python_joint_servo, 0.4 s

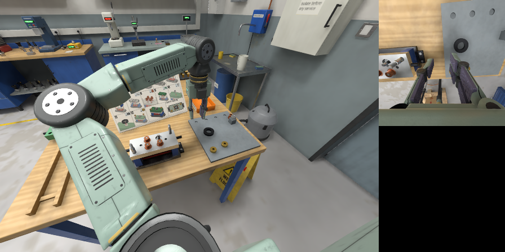R joints -29 114 75 100 63 100 -72, 640 -205 160, -1 0 -100, -7 -100 0, 36. Torso joints 620. Base. Camera 234 -27 495, 69 -24 -68, -33 -94 0
arm.servo_j([-0.509, 1.982, 1.306, 1.746, 1.108, 1.741, -1.258])
arm.gripper.move(0.036)
torso.move(0.620)
base.move(0.000, 0.000, 0.000)

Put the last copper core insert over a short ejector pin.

arm.servo_j([-0.198, 1.949, 1.442, 1.491, 1.199, 1.715, -1.272])
